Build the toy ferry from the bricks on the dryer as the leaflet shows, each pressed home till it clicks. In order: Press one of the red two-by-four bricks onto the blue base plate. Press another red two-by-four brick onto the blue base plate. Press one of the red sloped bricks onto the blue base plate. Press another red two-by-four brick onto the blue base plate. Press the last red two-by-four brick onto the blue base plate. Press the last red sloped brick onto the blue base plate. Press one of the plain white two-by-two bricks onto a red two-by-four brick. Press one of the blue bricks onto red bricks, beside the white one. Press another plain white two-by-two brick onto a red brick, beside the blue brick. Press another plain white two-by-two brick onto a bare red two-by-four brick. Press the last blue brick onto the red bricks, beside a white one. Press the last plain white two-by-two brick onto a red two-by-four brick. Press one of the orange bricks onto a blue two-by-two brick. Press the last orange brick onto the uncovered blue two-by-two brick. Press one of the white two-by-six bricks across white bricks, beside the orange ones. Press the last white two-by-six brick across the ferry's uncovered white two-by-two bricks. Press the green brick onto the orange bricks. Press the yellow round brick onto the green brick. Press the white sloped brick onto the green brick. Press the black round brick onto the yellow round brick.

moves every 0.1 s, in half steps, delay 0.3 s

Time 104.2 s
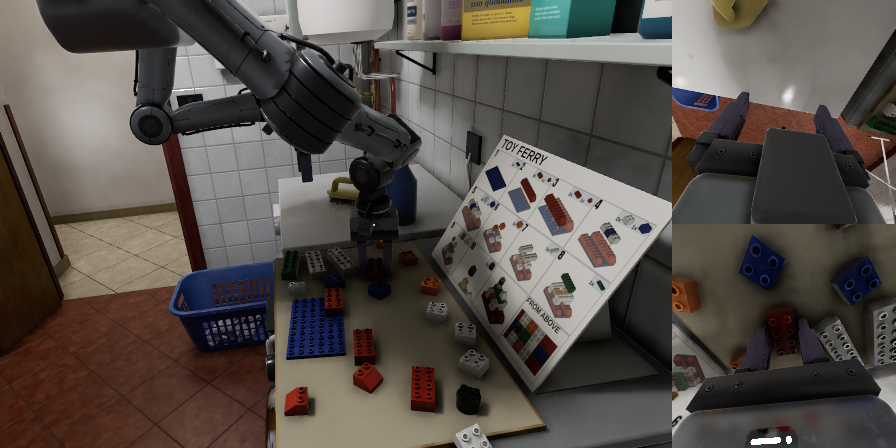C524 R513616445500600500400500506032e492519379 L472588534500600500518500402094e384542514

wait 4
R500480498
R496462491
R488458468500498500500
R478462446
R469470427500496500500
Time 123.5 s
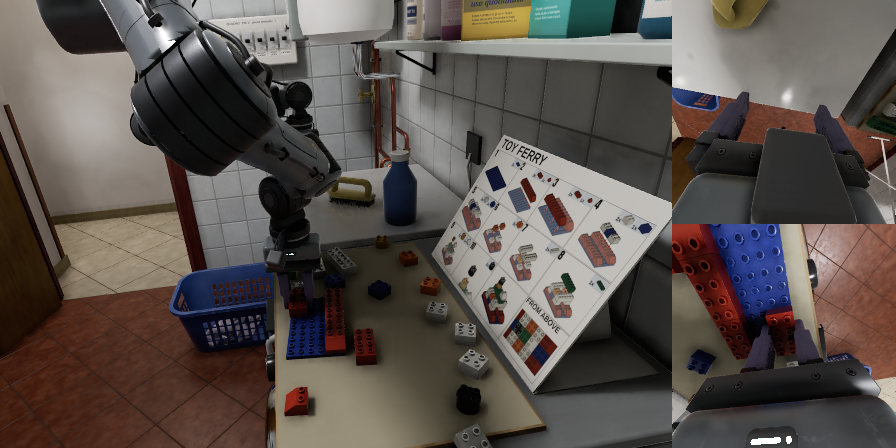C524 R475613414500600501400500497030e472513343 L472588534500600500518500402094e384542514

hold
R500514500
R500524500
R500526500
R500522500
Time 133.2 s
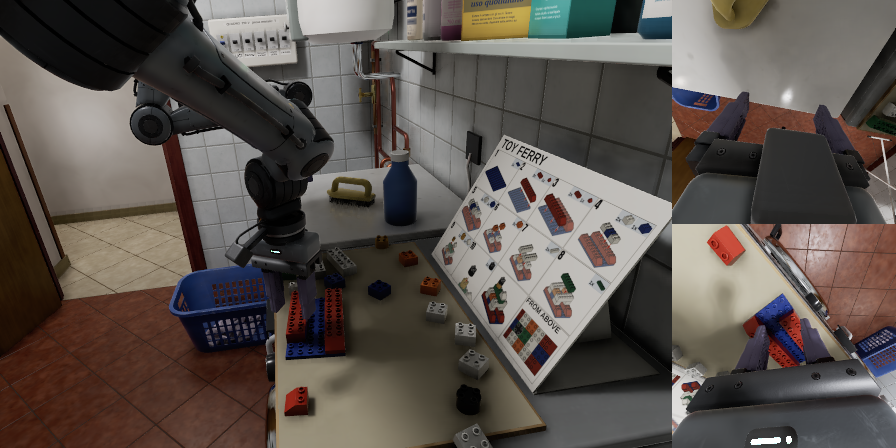C524 R477599386500600500414500551045e460488322 L472588534500600500518500402094e384542514

R505524433500564500500
R505528439500564500500
R503530448500562500500
R502528460500554500500
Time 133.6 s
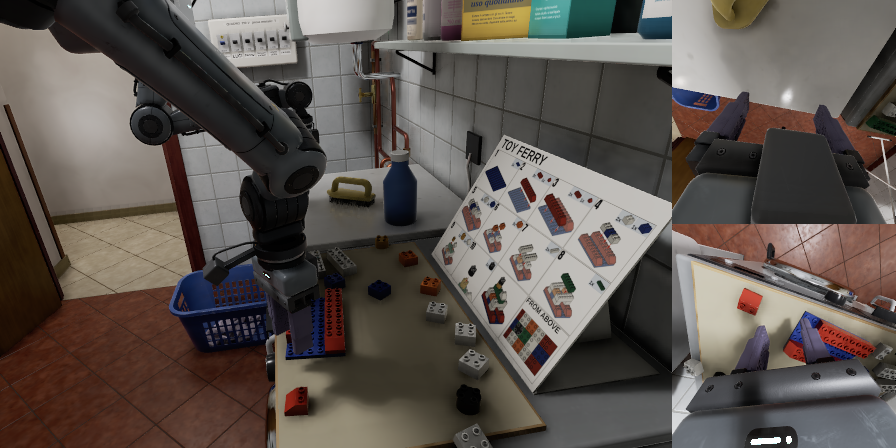C524 R478601372500600500444500583045e457481319 L472588534500600500518500402094e384542514

R504524474500540500500
R501514487500522500500
hold
R500500500
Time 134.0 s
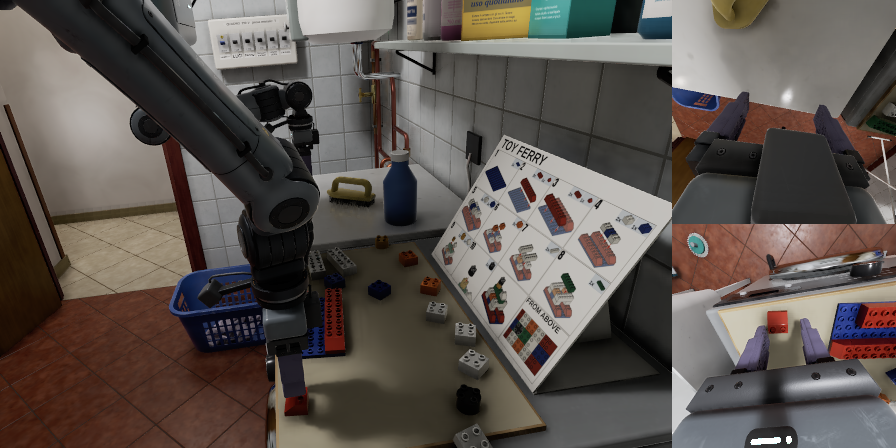C524 R479608360500600500487499599045e455479318 L472588534500600500518500402094e384542514

hold
R500502500
R500516502
R500528502
R499530502
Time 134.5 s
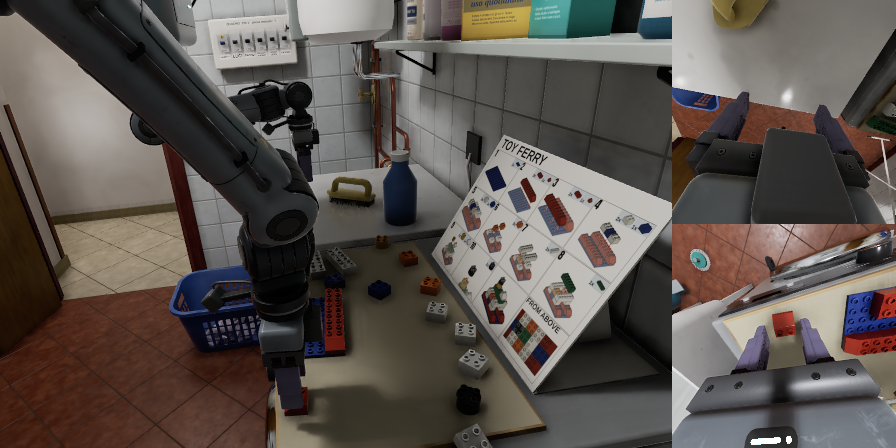C524 R479609359500600501497499600045e455480318 L472588534500600500518500402094e384542514

R500522500
R500512498
hold
hold
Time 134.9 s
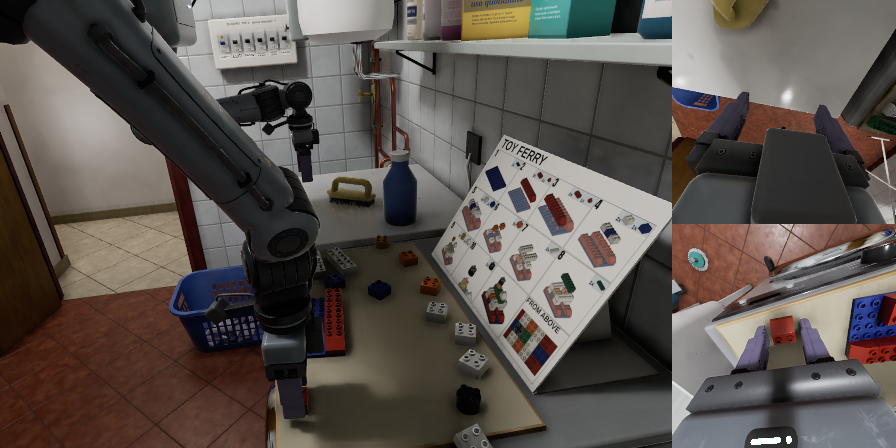C524 R479615359500600501496499600045e455484319 L472588534500600500518500402094e384542514

R500500500500500500460
R500500500500500500460
R500500500500500500460
hold
R500500500500500500462
hold
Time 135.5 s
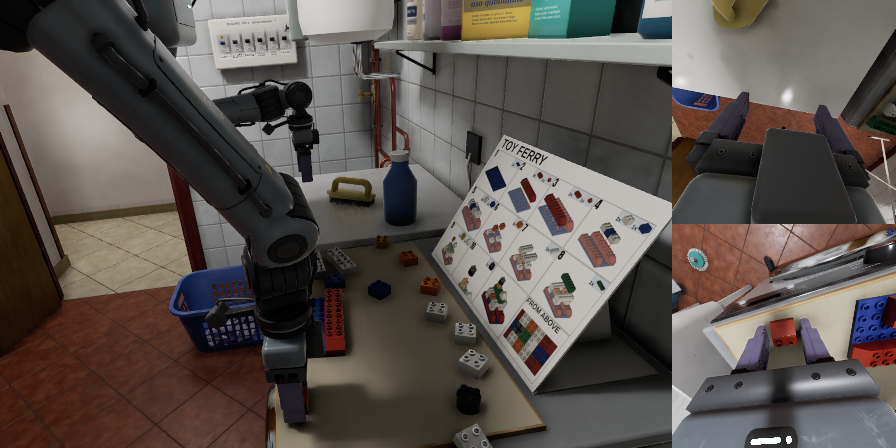C524 R479616359500600501496499600044e455485320 L472588534500600500518500402094e384542514

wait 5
R500490500
R500480502500498500500
R500474506500482500500
R498472517500462500500
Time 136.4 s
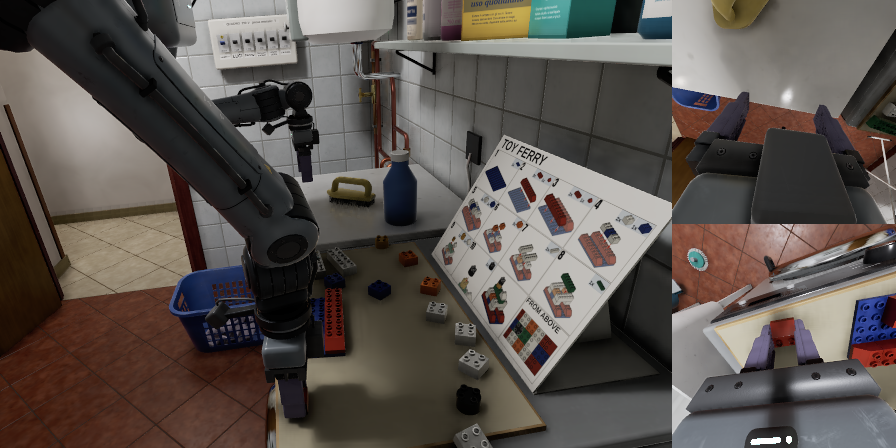C524 R479616359500600501496499600030e455485320 L472588534500600500518500402094e384542514

R497474528500446500500
R496478534500438500500
R496484540500436500500e514504505
R494488543500436500500
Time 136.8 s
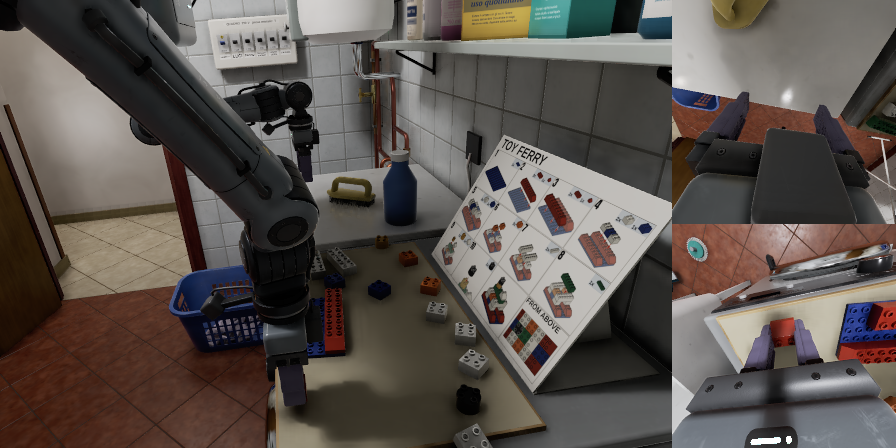C524 R479610361500600501482499598030e455482319 L472588534500600500518500402094e384542514

R497492544500436500500
R495494545500436500500
R495496545500436500500
R494500543500436500500
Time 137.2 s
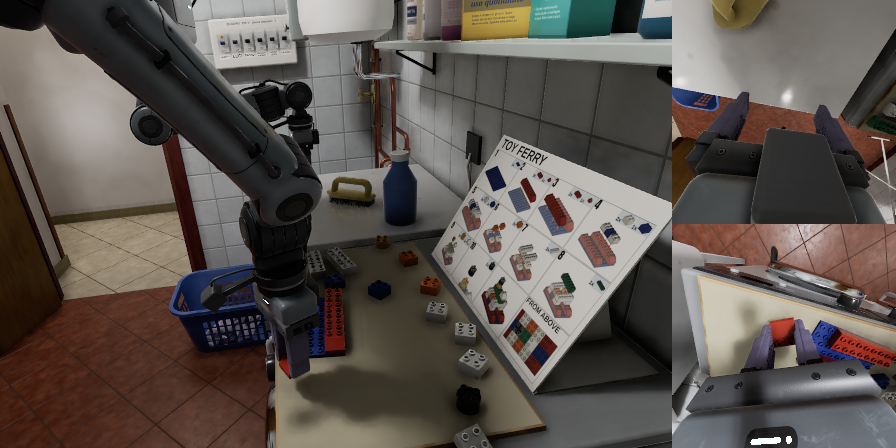C524 R478606370500600500434500575030e458484320 L472588534500600500518500402094e384542514

R494502541500434500500
R495504536502436500500
R497506530502446500500
R499506519500460500500
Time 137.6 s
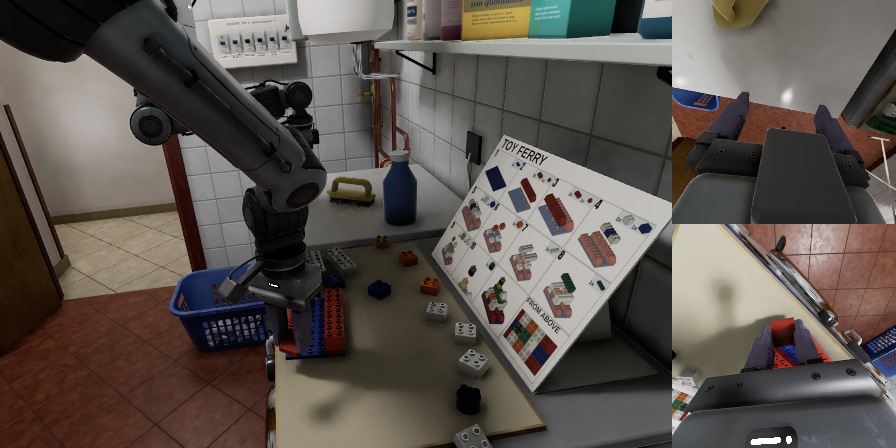C524 R477606379500600500409500541030e460488322 L472588534500600500518500402094e384542514

R499504511500478500500
hold
hold
hold
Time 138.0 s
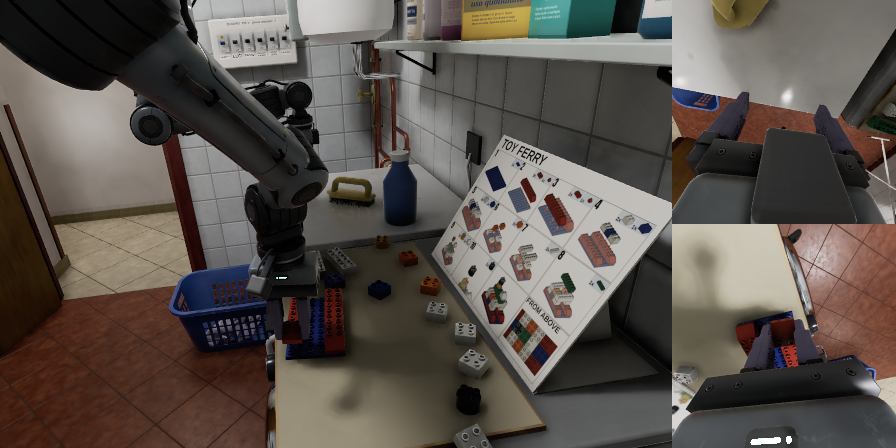C524 R476607385500600501400500501030e462492324 L472588534500600500518500402094e384542514

R500510500
R500520500
R500522502
R501518504
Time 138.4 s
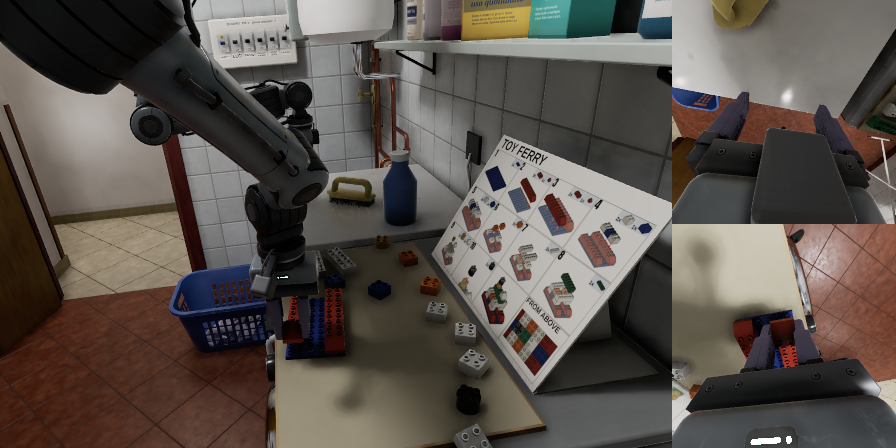C524 R476607386500600501400500498030e462492325 L472588534500600500518500402094e384542514

R501514504
R500512502
R500510500
R498506500
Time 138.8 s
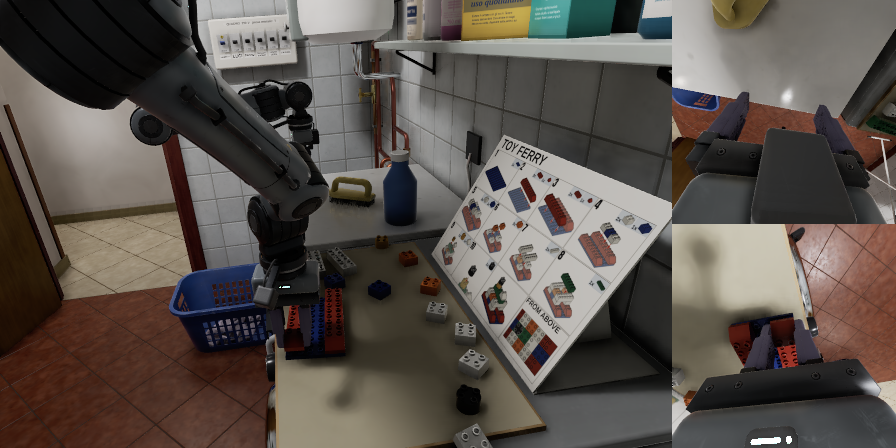C524 R476612386500600501400500498030e462495326 L472588534500600500518500402094e384542514

R498504500
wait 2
R498502500
R498498500
hold
R498500499
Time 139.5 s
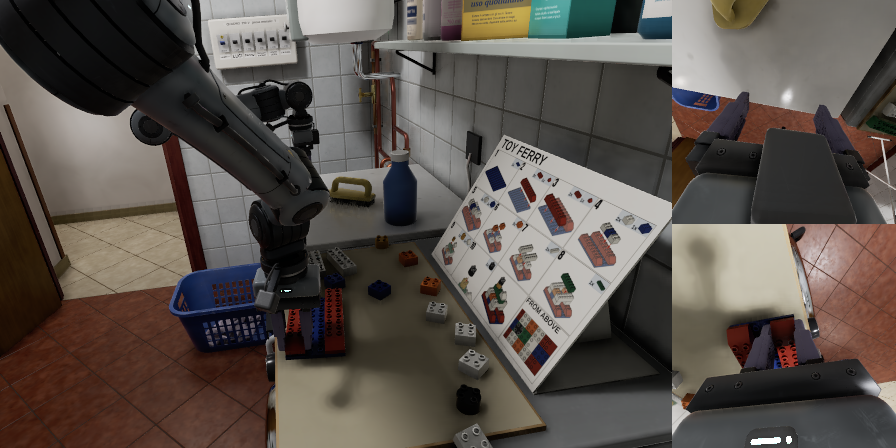C524 R476613386500600500400500498030e463496327 L472588534500600500518500402094e384542514

R500504500
R500504500
hold
hold
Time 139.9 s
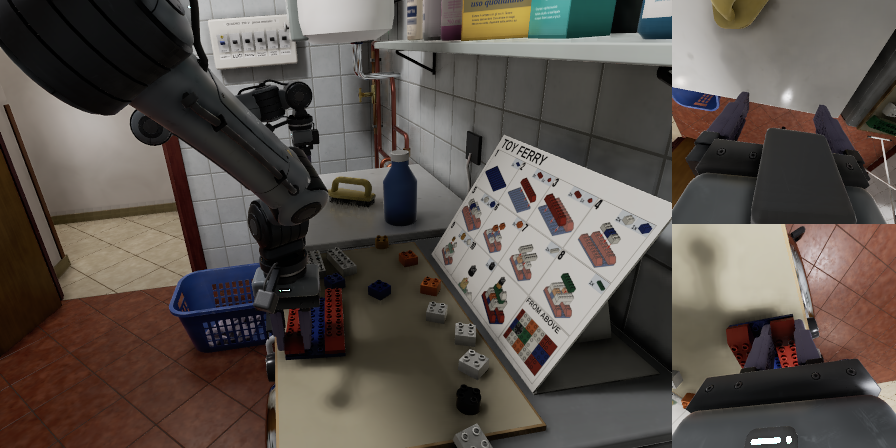C524 R476613386500600501400500498030e462496326 L472588534500600500518500402094e384542514

R500512500
R500520500
R500520500
hold
R500510500
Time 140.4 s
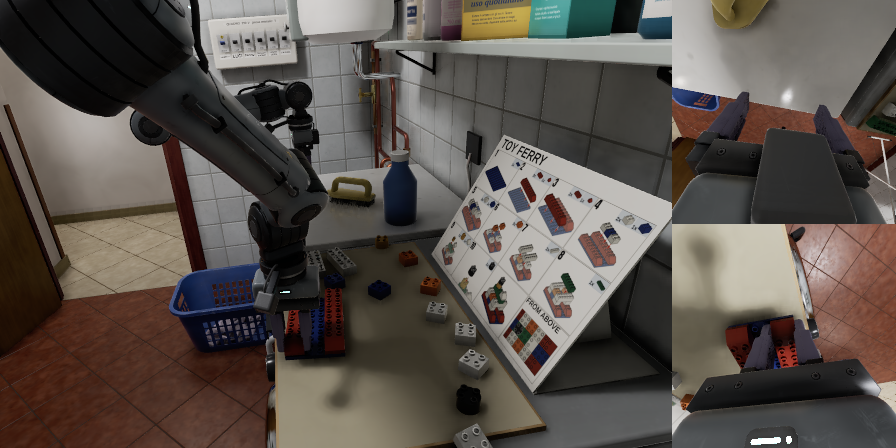C524 R476614386500600501400500498030e462497327 L472588534500600500518500402094e384542514

R500500500502500500510
R500498500500500500509
hold
hold
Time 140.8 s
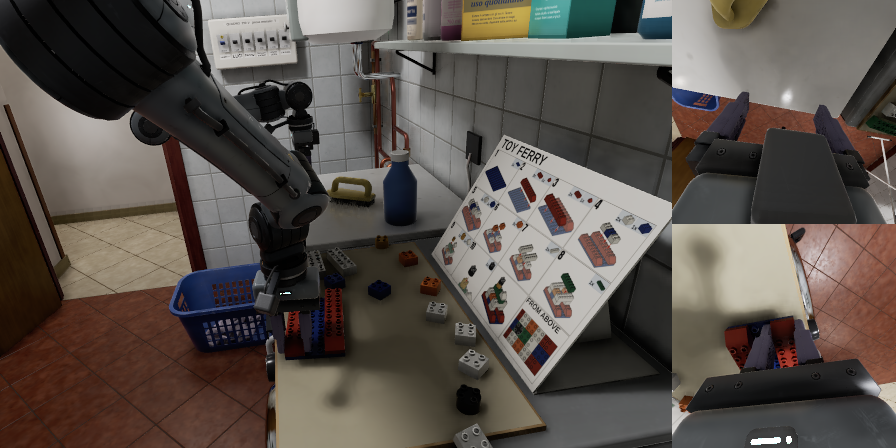C524 R476614386500600500400500498030e462497327 L472589534500600500518500402094e384542514

R500500500502500500500
R500500500
hold
hold
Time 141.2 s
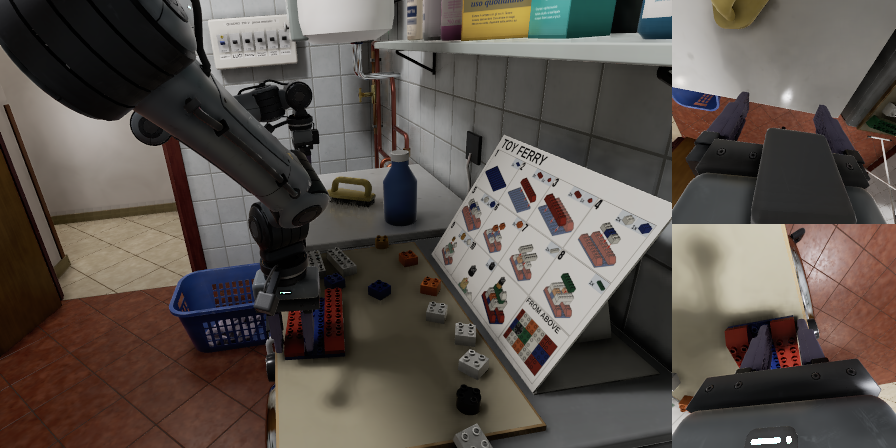C524 R476614386500600500400500498039e462497327 L472588534500600500518500402094e384542514

R500476500
R503454497500500500506
R524458481502496501500
R545474466506494500500
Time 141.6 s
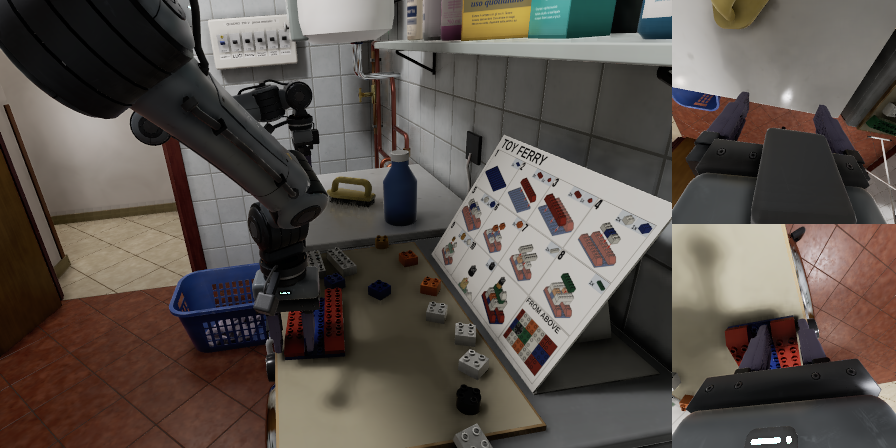C524 R476614386500600500400500498039e462497327 L472588534500600500518500402094e384542514

R558486452509490502500
R563492447511488501500
R567496446513488501500
R567498446513488501500
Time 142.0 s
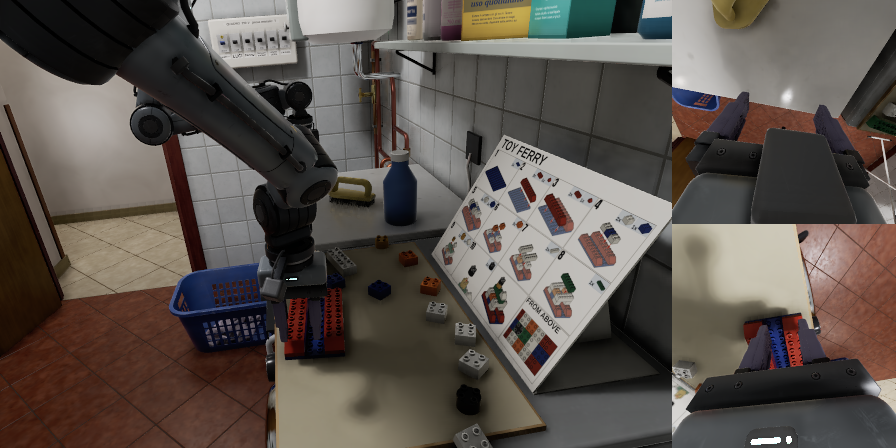C524 R481606382500600503400500495039e462489323 L472588534500600500518500402094e384542514

R567500446513490501500
R567500446510490499500
R567500446510488499500
R567502448512488499500
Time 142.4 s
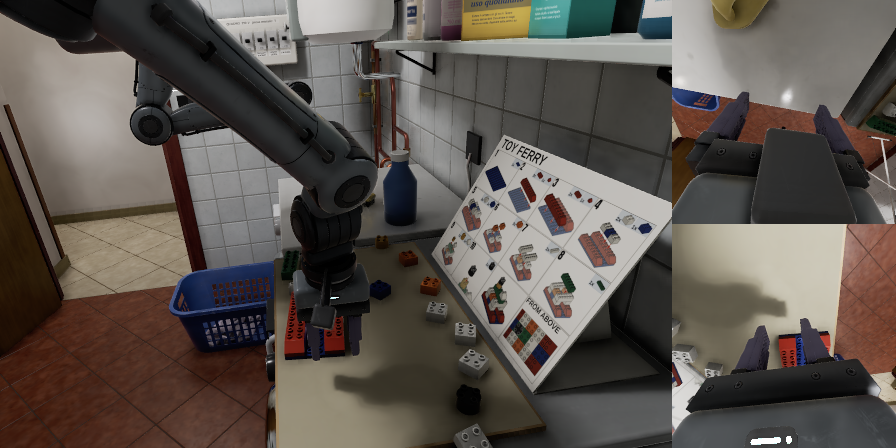C524 R495605370498599511401499486045e461484321 L472588534500600500518500402094e384542514

R567504446512488499500e526510514
R567504446510488499500
R569506447510490499500
R565508448512490499500
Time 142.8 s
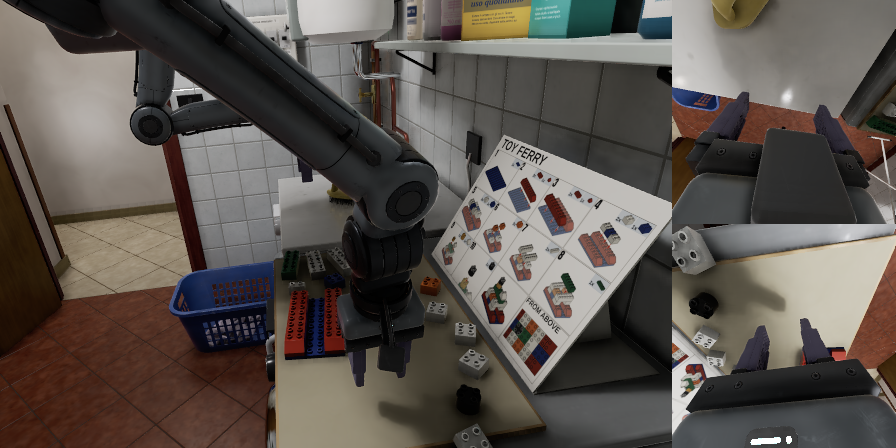C524 R511605356497598521403502477045e465485323 L472588534500600500518500402094e384542514

R560510452512488497500
R556512455510490498500
R544512464508492498500
R533510475506494499500
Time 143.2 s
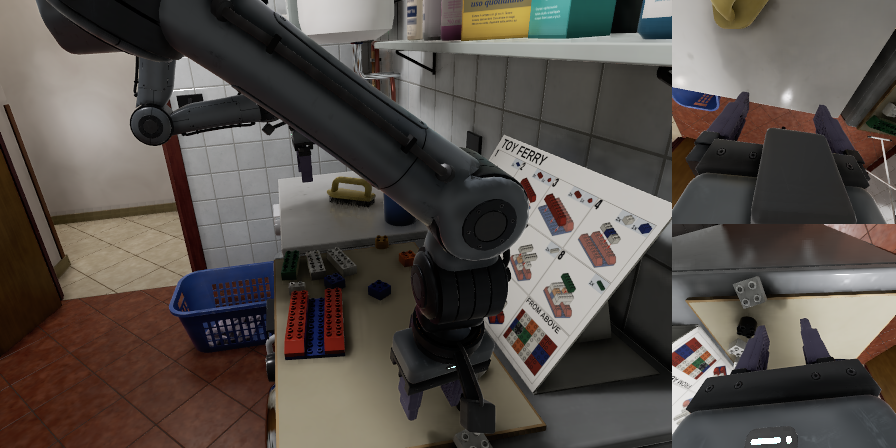C524 R524606346495596529405504470045e472489328 L472588534500600500518500402094e384542514

R517506485502496500500
R507502494
hold
hold
